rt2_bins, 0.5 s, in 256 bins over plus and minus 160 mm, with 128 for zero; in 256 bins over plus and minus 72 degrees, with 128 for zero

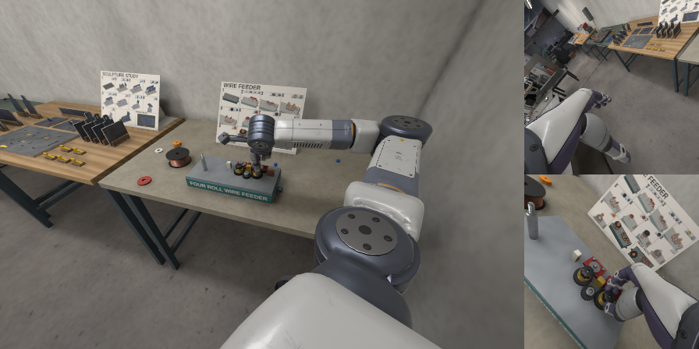R 432 -499 86, 1 0 -100, 60 -80 0, 17, tips 12 31 124, 24 62 125, 7 64 126, -10 42 56, -22 42 51. L 515 367 574, 0 0 -100, -100 0 0, 96, tips 15 12 123, 21 -106 124, 4 -106 125, -13 -107 122, -28 -104 102. Base. Head -55 40. Camera 100 -69 505, 45 -63 -64, -81 -58 0

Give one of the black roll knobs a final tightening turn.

0 128 129 128 128 128 139 250 130 131 126 128 127 128 128 127 127 128 128 128 128 128 128 128 128 128 128 128 128 0 128 128 128 128 128 128 128 128 128 128 128 128 128 128 128 128 128 128 128 128
